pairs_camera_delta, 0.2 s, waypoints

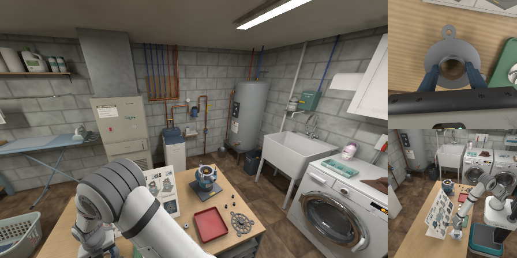R -380 553 550, 0 92 39, 84 -21 49, 52. Base. Camera 779, 0 -92 -39

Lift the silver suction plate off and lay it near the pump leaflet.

position x=-3 y=+27 z=+11 rotation rx=+0.0 ry=-0.1 rz=+0.2 grip=-10 | base forward=+0 left=+0 turn_left=+0.0
